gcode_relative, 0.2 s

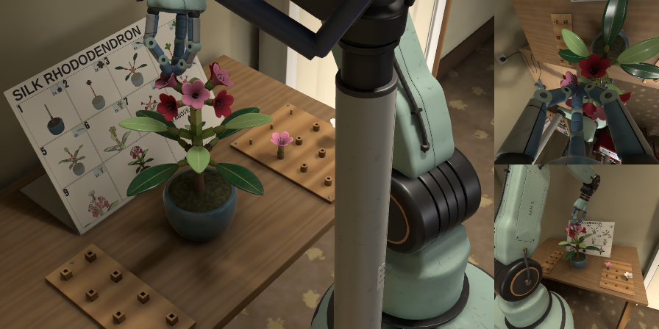R 452 -10 346, -25 40 -88, -51 -83 -23, 0, tips 0 -8 147, 7 4 146, -5 4 145. Base. Camera -293 659 1016, 49 -56 -66, -75 -66 0

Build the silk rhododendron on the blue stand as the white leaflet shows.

G91 G1 X0.2 Y0.3 Z0.5 A-0.1 B0.1 C-0.1 S0.0
M100 (thumb) 1.0 -10.2 5.1
M100 (index) 6.1 7.9 4.1
M100 (middle) -8.0 7.4 5.9
